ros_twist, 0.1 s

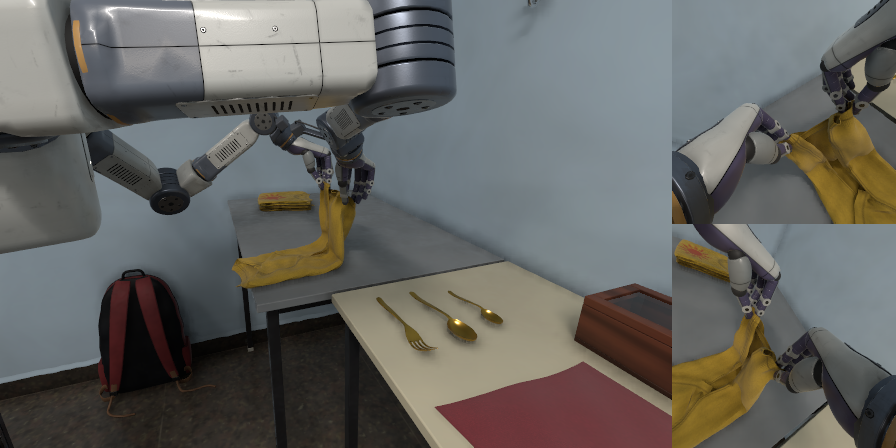R 619 -2 954, 8 20 -98, 86 49 17, 0, tips 16 37 125, 22 52 126, 2 52 126, -13 46 122, -28 49 110. L 635 118 963, 12 -20 -97, -95 27 -18, 0, tips 14 -44 124, 19 -56 127, 5 -49 126, -13 -47 122, -28 -48 109. Camera 119 -618 1142, 57 76 -31, 80 -60 0

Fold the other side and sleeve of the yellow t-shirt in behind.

right_twist: {linear: {x: -0.009, y: 0.001, z: 0.002}, angular: {x: 0.00, y: -0.08, z: 0.00}}
right_gripper: {position: 0.000}
right_thumb: {thumb_x: 0.000, thumb_y: 0.000, thumb_z: 0.000}
right_index: {index_x: 0.000, index_y: 0.000, index_z: 0.000}
right_middle: {middle_x: 0.000, middle_y: 0.000, middle_z: 0.000}
right_ring: {ring_x: 0.000, ring_y: 0.000, ring_z: 0.000}
right_little: {little_x: 0.000, little_y: 0.000, little_z: 0.000}
left_twist: {linear: {x: -0.020, y: 0.002, z: 0.000}, angular: {x: 0.00, y: 0.00, z: 0.00}}
left_gripper: {position: 0.000}
left_thumb: {thumb_x: 0.000, thumb_y: 0.000, thumb_z: 0.000}
left_index: {index_x: 0.000, index_y: 0.000, index_z: 0.000}
left_middle: {middle_x: 0.000, middle_y: 0.000, middle_z: 0.000}
left_ring: {ring_x: 0.000, ring_y: 0.000, ring_z: 0.000}
left_little: {little_x: 0.000, little_y: 0.000, little_z: 0.000}
